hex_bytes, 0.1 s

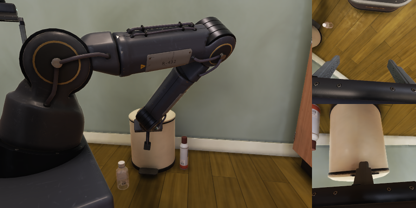R -43 333 804, -6 53 84, -100 -1 -7, 0. L -484 -33 631, 0 100 0, -87 0 -49, 110. Camera 588, -1 26 97, 100 2 0

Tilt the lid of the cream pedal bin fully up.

7E27F2836800800800FF6800800800800800800000
